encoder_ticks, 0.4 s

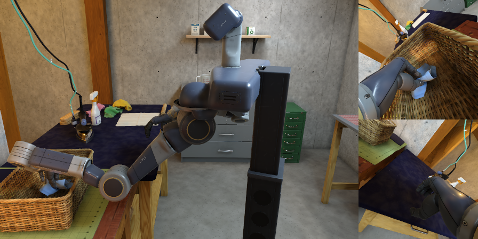R joints 89 57 -100 127 37 -54 26, 441 -218 982, 25 7 -97, 93 26 26, 49, tips 15 15 124, 21 79 126, 4 79 125, -13 79 122, -28 82 110. L joints 27 57 -13 46 57 -93 -76, 619 264 953, 7 -15 -99, -41 90 -16, 0, tips 14 -38 126, 21 -52 126, 4 -52 126, -12 -47 121, -27 -49 109. Torso joints 620. Base. Camera -162 947 1511, 35 -88 -32, -93 -37 0
3065,2697,910,3492,2465,1433,2345,49,15,15,124,21,79,126,4,79,125,-13,79,122,-28,82,110,2353,2691,1897,2575,2701,991,1180,0,14,-38,126,21,-52,126,4,-52,126,-12,-47,121,-27,-49,109,620,0,0,2048

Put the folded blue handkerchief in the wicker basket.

3065,2697,911,3492,2465,1433,2345,49,15,15,124,21,79,126,4,79,125,-13,79,122,-28,81,109,2389,2675,1909,2558,2712,982,1125,0,17,-59,118,20,-43,122,4,-47,124,-12,-47,122,-27,-50,109,620,0,0,2048
